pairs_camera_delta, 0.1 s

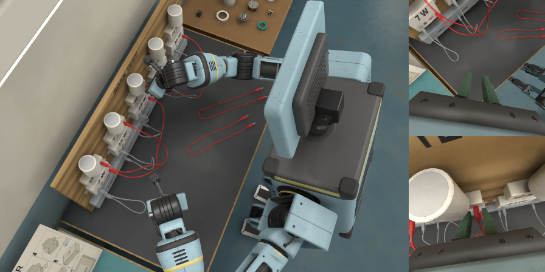R -200 -177 1331, -53 8 84, 40 -86 33, 24. L -115 204 1151, -9 7 99, 98 -20 10, 24. Base. Camera 1446, 1 -36 -93

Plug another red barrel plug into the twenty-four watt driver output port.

R: position x=+5 y=+0 z=-6 rotation rx=+0.0 ry=+0.1 rz=+0.0 | L: position x=+0 y=+0 z=+0
